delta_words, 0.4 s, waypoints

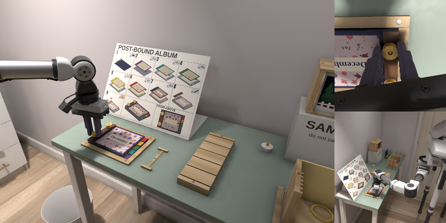R -246 430 632, 0 100 -1, -95 1 30, 21. Base. Camera 468, 0 48 88, 100 -1 0

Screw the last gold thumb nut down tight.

R right 1 cw 7 open 15 B500500500
